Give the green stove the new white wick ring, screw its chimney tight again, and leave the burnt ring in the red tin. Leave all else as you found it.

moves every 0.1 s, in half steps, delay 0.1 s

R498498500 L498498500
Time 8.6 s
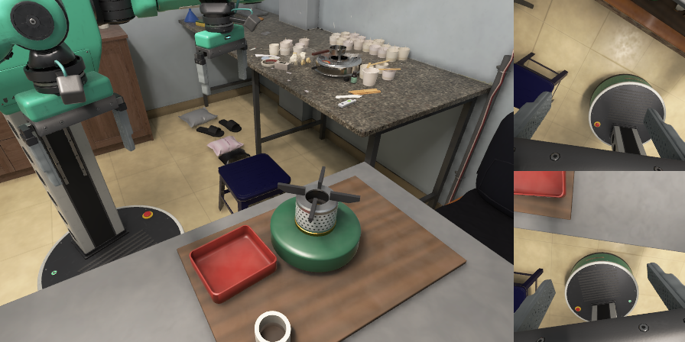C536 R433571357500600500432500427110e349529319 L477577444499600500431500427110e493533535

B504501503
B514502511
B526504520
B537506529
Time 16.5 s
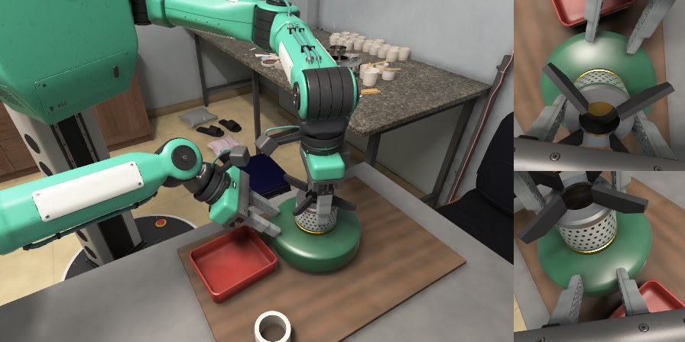C536 R505610360575566500499501400040e391561304 L521602361500600501463499593074e509545453

L500500498496388498500
L500500498496388498500
L500500498496390498500e498510502
L500500498496390498500
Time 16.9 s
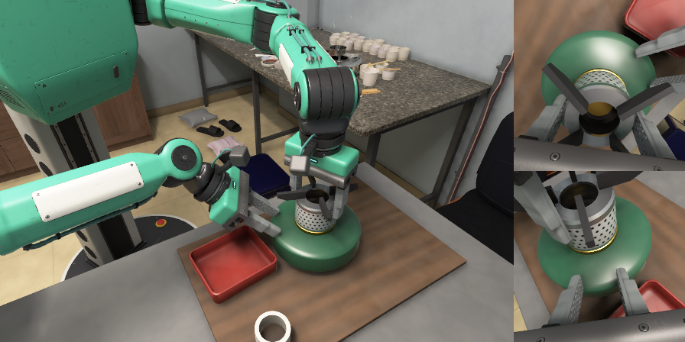C536 R505610360575566500499502400040e391561304 L521602360499600502411499546074e509547452

L502500500496388496500e500508502
L502500500496388496500
L502500500496390496500e500508504
L502500500498390496500
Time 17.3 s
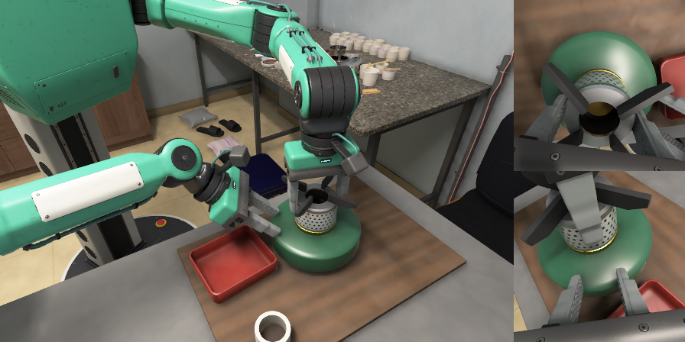C536 R505610360575566500499502400040e391561304 L521602360499600500410499457074e509548453

L502500500500390496500
L502500500500390498500e497502494
L502500502498388498500
L502500502500388498500
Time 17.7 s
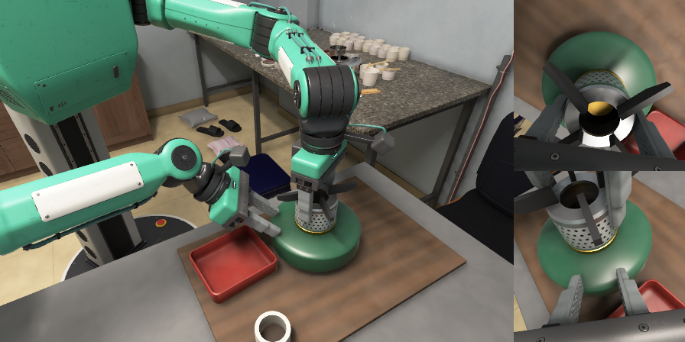C536 R505610360575566501499502400040e391561304 L521602360500600500471499404074e509550453

L500500500500390498500
L500500500500390498500e495506492
L500500500500390500500
L500500500498390500500
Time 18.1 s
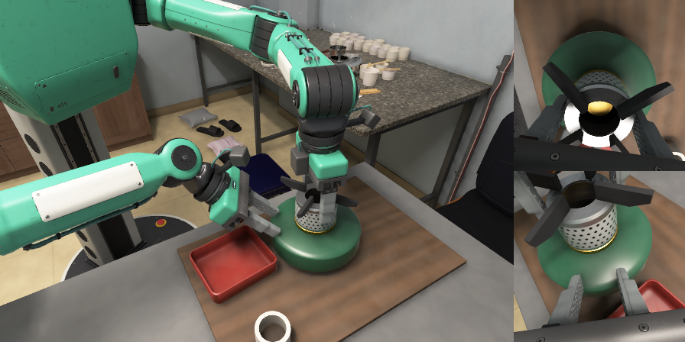C536 R505610360575566500499501400040e391561304 L521602360500600500541500409074e508552453

L500500500498390500500
L500500500500392498500e493510495
L500500500500412498500
L500500500498436500500
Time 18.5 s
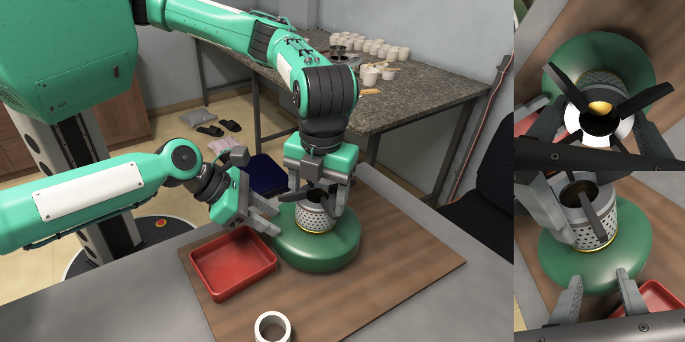C536 R505610360575566500499501400040e391561304 L521602360500600500592500461074e507555452

L500500500498464500500
hold
L500500500
hold
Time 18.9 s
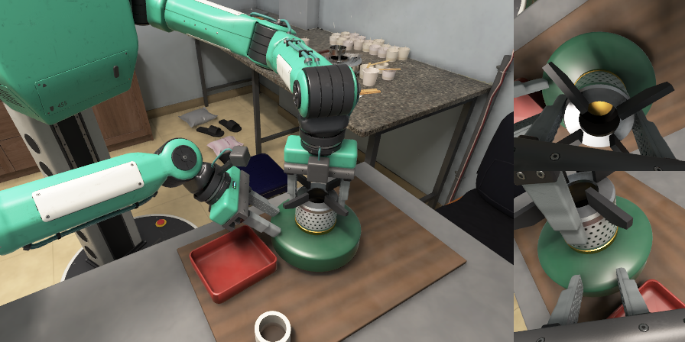C536 R505610360575566501499502400040e391561304 L521602360500600500597500476074e507556452

L500500500500500500523
hold
hold
hold
L502496502500502500500
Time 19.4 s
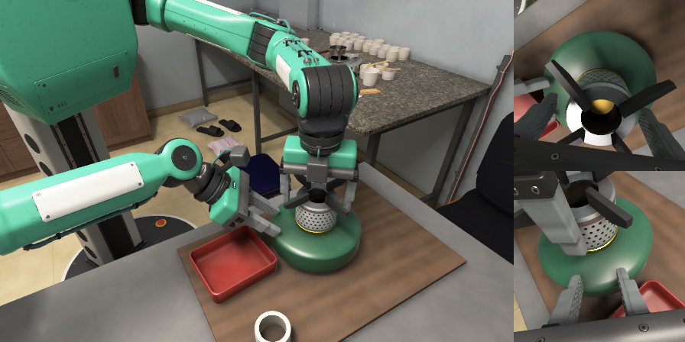C536 R505610360575566501499502400041e391561304 L521602360500600500597500476097e507556452

L502474502500506500500
L502448502500514500500e506468497
L502440502500528500500e508458497
L500448502500546500500
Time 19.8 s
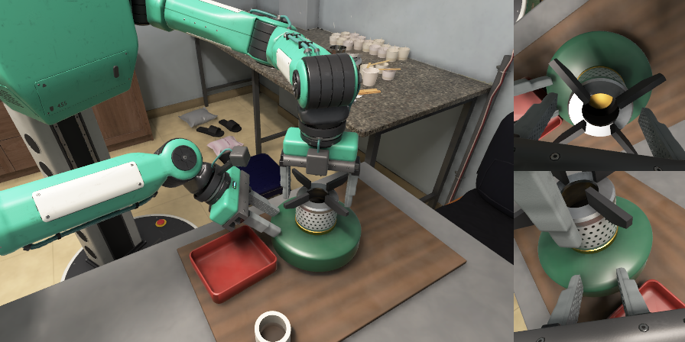C536 R505610360575566501499502400040e391561304 L521593360500600500594500466097e508550452

L500468502500576500500
L502488502502600500500
L502498502502612502500
L500500500502614502500e502484496
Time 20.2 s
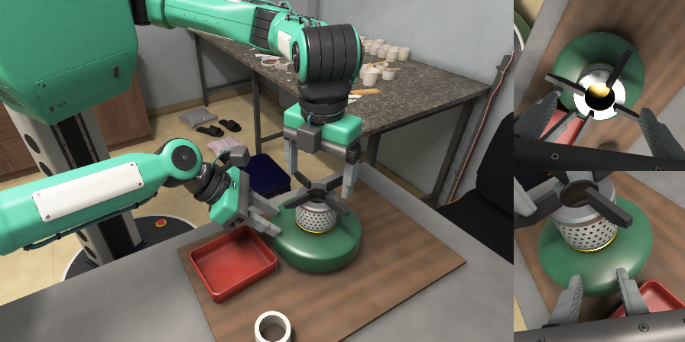C536 R505610360575566501499502400040e391561304 L521589360501600500561500420097e509547452

L502500502502614500500
L502500502502616500500
L502500502502616502500
L502500502502614502500e500490500
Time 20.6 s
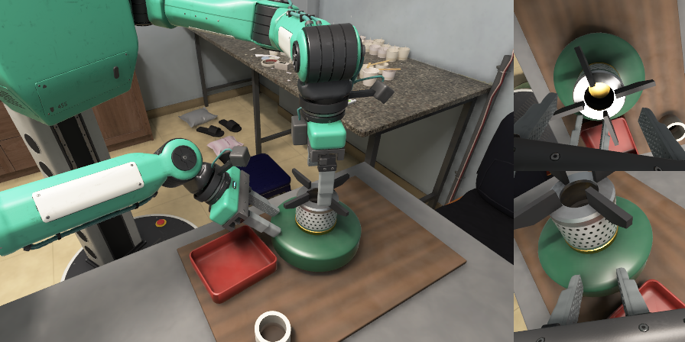C536 R505610360575566501499502400040e391561304 L521589360501600500480500402097e509544452

L500500502502614502500
L500502502500614500500
L502502502500614500500e502490500
L502500502502614500500
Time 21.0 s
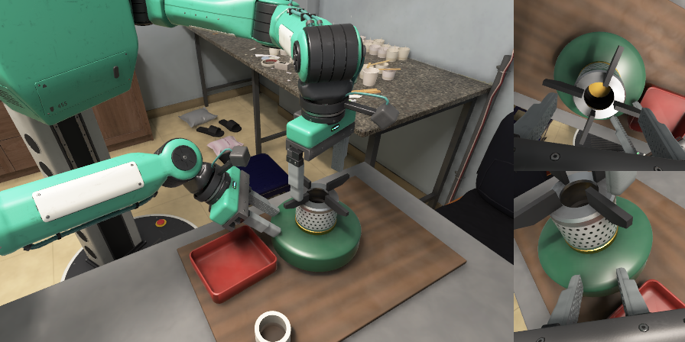C536 R505610360575566501499502400041e391561304 L521589360500600500413500450097e510542453

L502498502502614500500
L502502502502614500500
L502500502502614500500
L502500502502614502500e500488496
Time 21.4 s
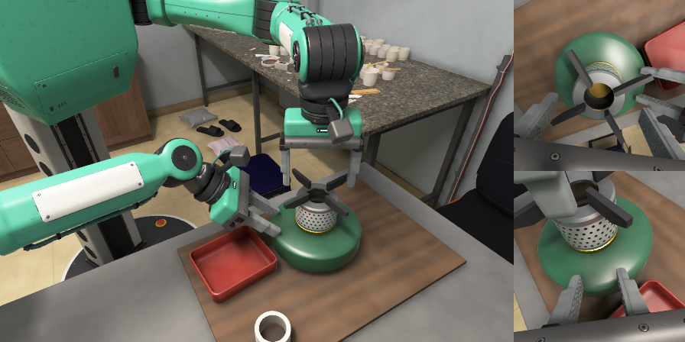C536 R505610360575566501499502400040e391561304 L521589360501600500405501532097e510541453

L500500502502614502500
L502500502502614500500
L502502502500614500500
L502512502500610500500e500502500
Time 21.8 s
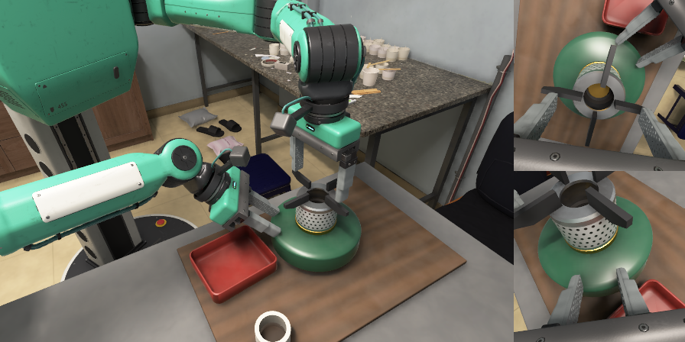C536 R505610360575566501499502400041e391561304 L521589360500600500471500596097e510540453

L502542502502588500500e498510498
L502568502502560500500
L500564502500536500500
L502540502500520500463
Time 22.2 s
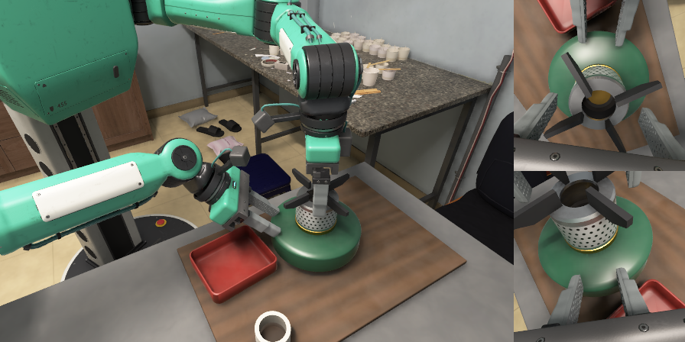C536 R505610360575566501499502400041e391561304 L521600360501600500520500598097e510544453

L502516502
hold
hold
L500500502500496500500
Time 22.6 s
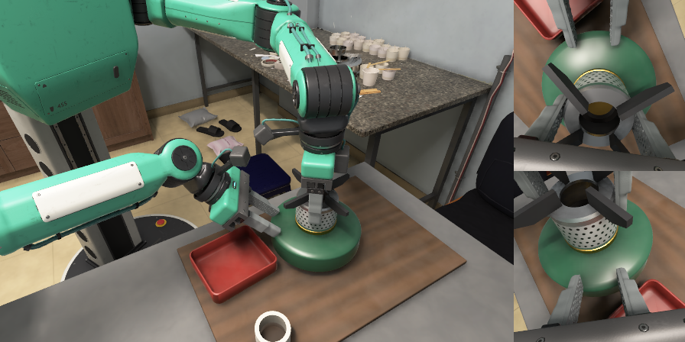C536 R505610360575566501499502400041e391561304 L521602360501600500524499597074e509545453

L500500502498476500500
L500498502498452500500
L500498502498424500500
L500498500498404500500e498502496
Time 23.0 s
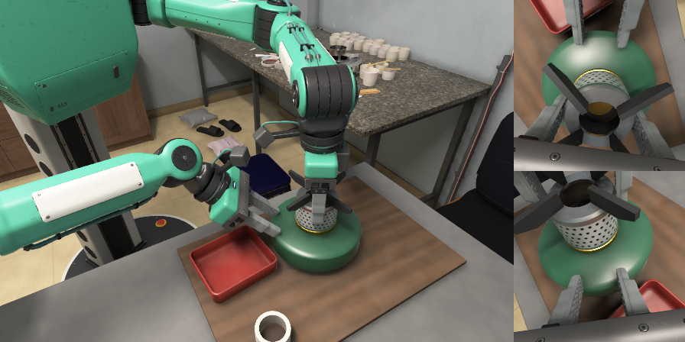C536 R505610360575566501499502400041e391561304 L521602360501600501491499600074e509546453

L500498500498396500500
L500498500496394500500
L500498502496394498500
L502498500496396498500e500504498
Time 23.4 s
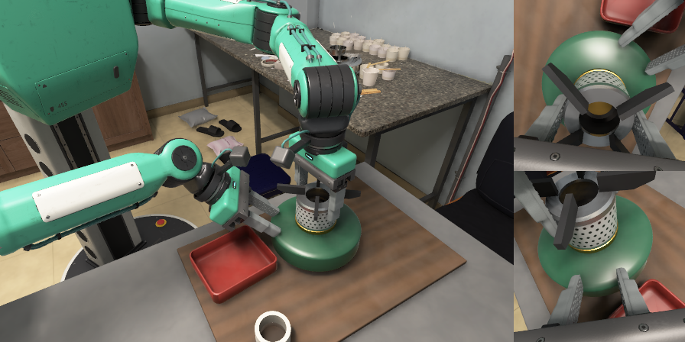C536 R505610360575566501499502400041e391561304 L521602361500600501430499571074e509547453

L502498500496394498500
L502498500498394498500
L502498500498394496500
L502498502498394496500e498508502
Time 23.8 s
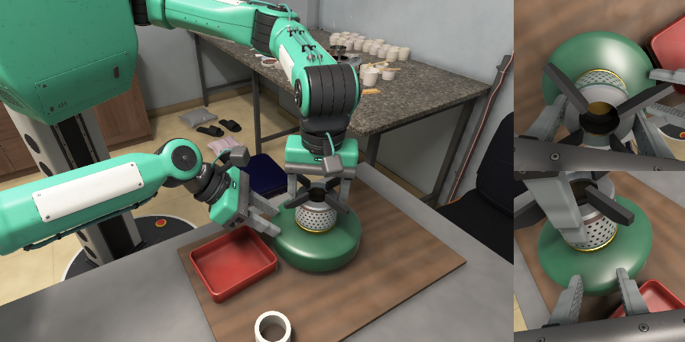C536 R505610360575566501499502400040e391561304 L521601360499600501400499501074e508549453

L502498502498394496500
L502500502498394496500
L502500502498394498500e500504498
L500500502500394498500
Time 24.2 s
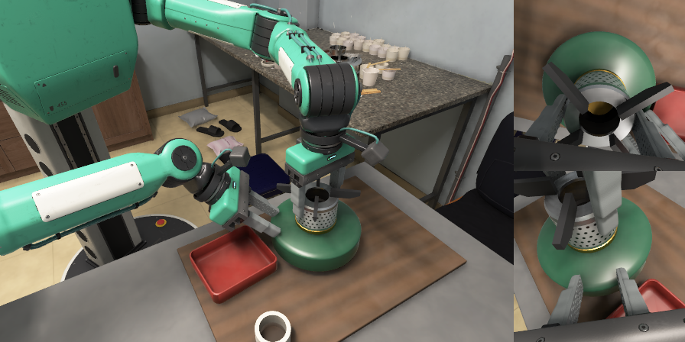C536 R505610360575566501499502400040e391561304 L521601360500600500428500430074e508551453

L500498502500394498500
L500498502500394498500
L500500502500394498500
L500500502500394500500e495506492
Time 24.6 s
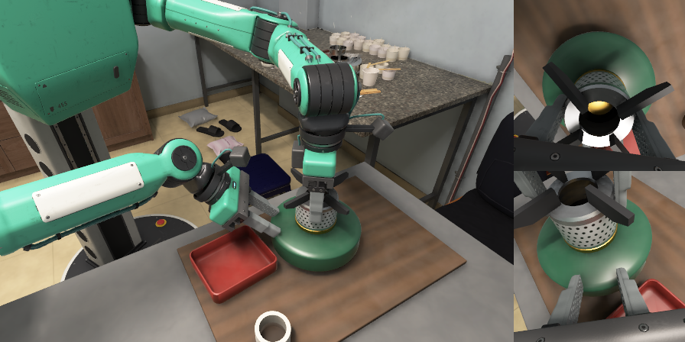C536 R505610360575566501499502400040e391561304 L521601360500600500499500400074e508554453

L500498500500394500500
L500498500500394500500
L500498500500394500500
L500498500498398500500e495510494
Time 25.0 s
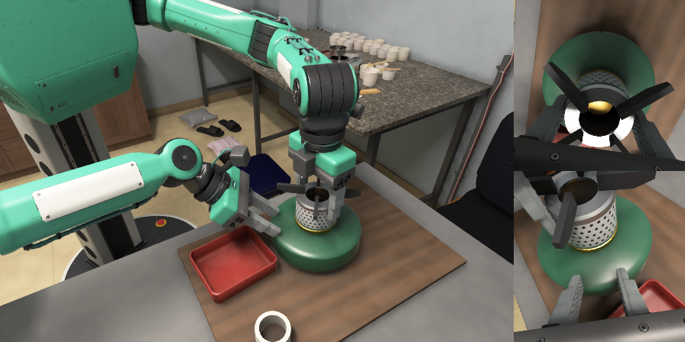C536 R505610360575566500499501400040e391561304 L521601361500600500570500429074e507556452

L500498500498414500500
L500498500498436500500
L500498500500466500500
L500498500500488500500
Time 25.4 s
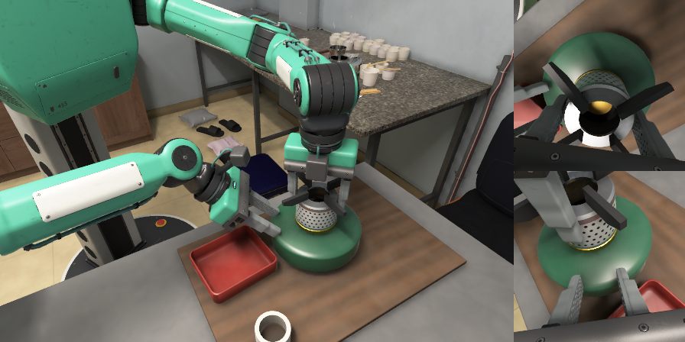C536 R505610360575566501499502400040e391561304 L521601361500600500598500478074e506558452

hold
hold
L500498500500500500523
hold
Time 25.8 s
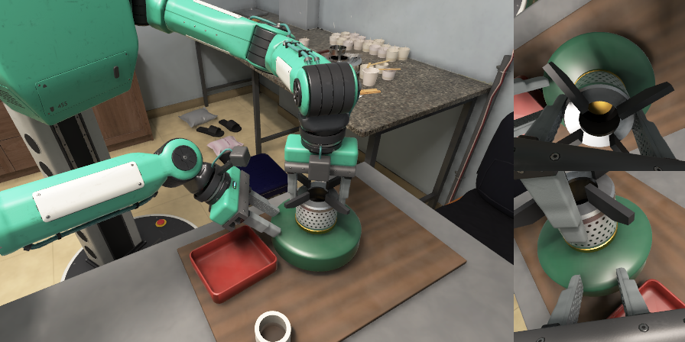C536 R505610360575566501499502400041e391561304 L521601361500600500598500480084e506558452

hold
L502502502
L502498502500502500500
L502474502500506500500
L500448502500514500500
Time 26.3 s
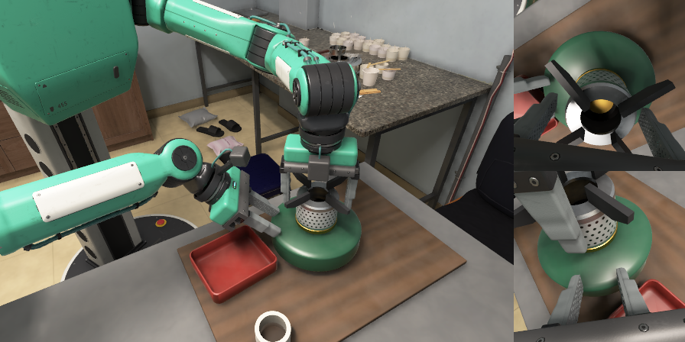C536 R505610360575566501499502400041e391561304 L521599360500600500597500478097e506557452

L500440502500530500500
L500450502500548500500e506466499
L502470502500578500500e508466499
L502488502502604500500
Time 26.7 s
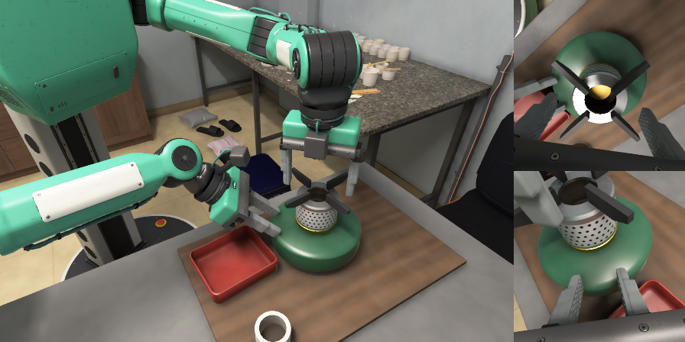C536 R505610360575566501499502400041e391561304 L521589360501600500588499452097e508549452

L502498502502616502500
L502500502502620502500
L502500502502620500500
L502500502502620500500e502484500
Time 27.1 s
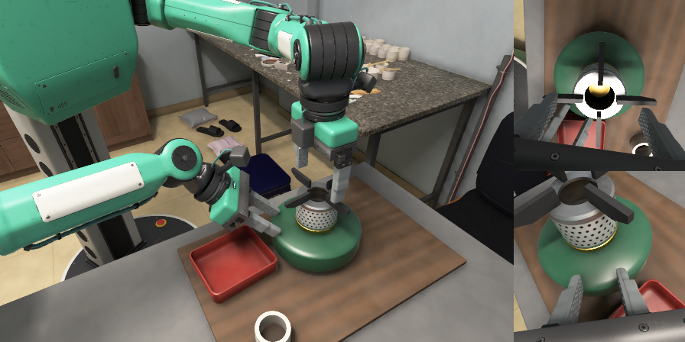C536 R505610360575566501499502400041e391561304 L521588361501600500510500400097e508547452

L500500502502620502500
L500500502502620502500
L500502500502620500500
L502500500502620500500e502484498
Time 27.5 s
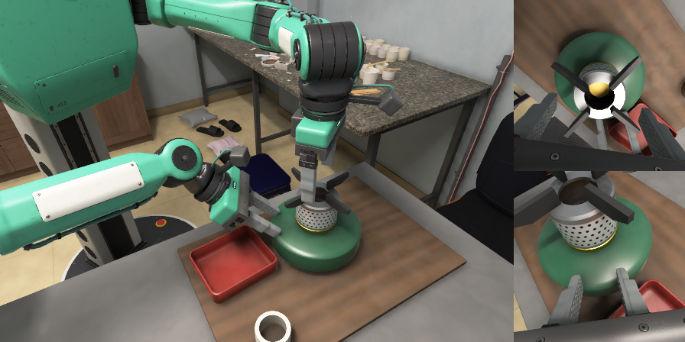C536 R505610360575566501499502400041e391561304 L521588361500600500437500422097e509545452

L502502502502620502500
L502510504502614502500
L502542502500590500500
L502570502500562500500
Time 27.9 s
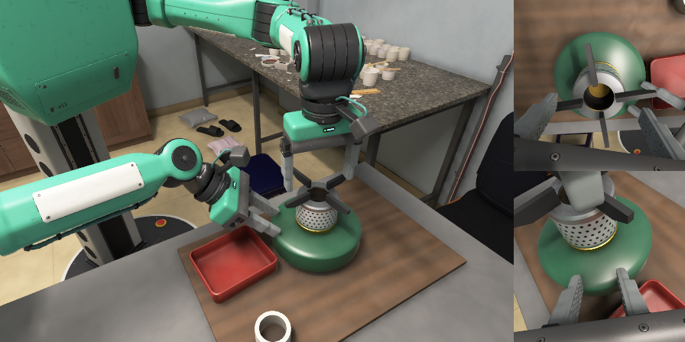C536 R505610360575566501499502400041e391561304 L521592360500600500400500502097e509545453

L502564502500538500500
L502538502500520500463
L500516502
hold
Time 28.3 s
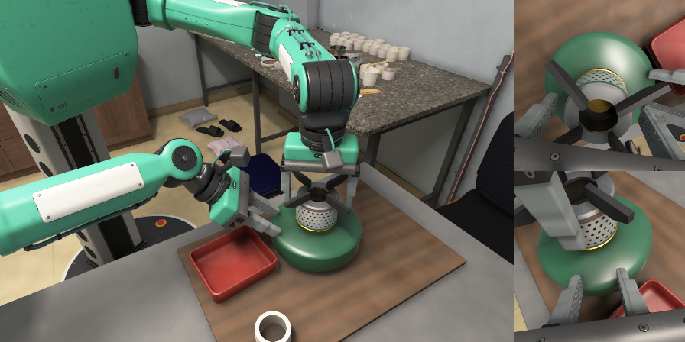C536 R505610360575566501499502400041e391561304 L521601361500600500402500521076e509549453

hold
L500500502500496500500
L500500500500476500500e498494496
L500498500500452500500
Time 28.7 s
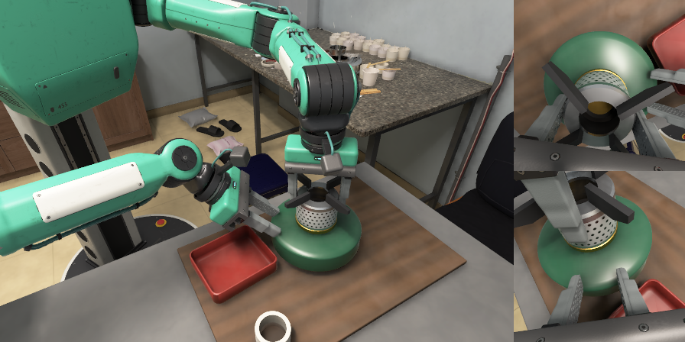C536 R505610360575566501499502400041e391561304 L521601361500600500401500514074e509549453

L500498500498424500500
L500498500498402500500
L500498502498392500500e498508498
L500498500498390500500
